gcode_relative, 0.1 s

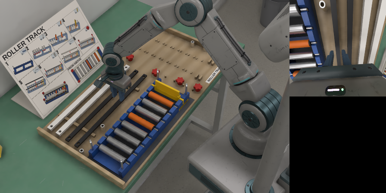R 566 188 887, 0 0 -100, 98 20 0, 26. Base. Camera -303 790 2088, 50 -42 -76, -68 -73 -4

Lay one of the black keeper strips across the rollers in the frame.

G91 G1 X-0.8 Y2.0 Z-8.4
